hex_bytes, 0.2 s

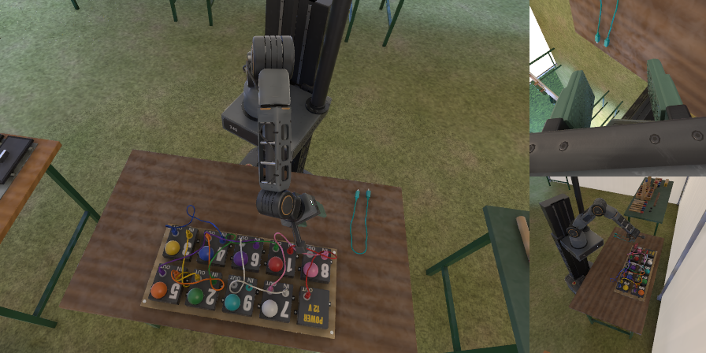R 162 822 390, 61 77 20, -75 64 -18, 56. Base. Camera 1058, 3 84 53, 100 -3 0

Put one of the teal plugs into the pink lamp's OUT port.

71E6129A284562C9A967C800800800
